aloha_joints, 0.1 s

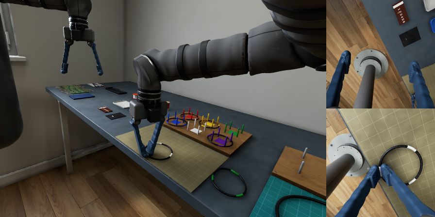R joints 80 24 -103 110 -133 92 0, 417 -41 15, 0 0 -100, 88 -48 0, 3. L joints 106 64 -103 110 -117 107 -129, 480 338 210, 1 0 -100, 64 -77 1, 124. Camera 58 -290 301, 83 47 -31, 51 -86 8
[1.852, 1.109, -1.800, 1.926, -2.047, 1.875, -2.244, 1.00, 1.392, 0.422, -1.805, 1.922, -2.313, 1.601, 0.005, 0.02]

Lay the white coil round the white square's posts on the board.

[1.852, 1.108, -1.800, 1.925, -2.047, 1.875, -2.245, 1.00, 1.407, 0.429, -1.799, 1.931, -2.302, 1.610, -0.001, 0.00]
